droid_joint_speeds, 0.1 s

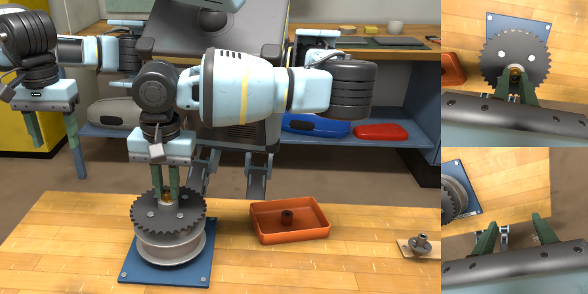R joints 137 49 -83 109 105 -104 53, 473 -236 994, 0 0 -100, 16 -99 0, 62. L joints 134 12 -91 90 -79 92 82, 497 -1 928, -1 0 -100, 7 -100 0, 18. Torso joints 324. Base. Camera 1024 226 1344, -85 -20 -49, -23 97 0

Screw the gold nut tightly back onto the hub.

[0.00, 0.00, 0.00, 0.00, 0.00, 0.00, 0.00, 0.44, -0.03, 0.00, 0.03, 0.00, -0.03, 0.03, -0.51, 1.00, 0.000, 0.000, 0.000, 0.00]
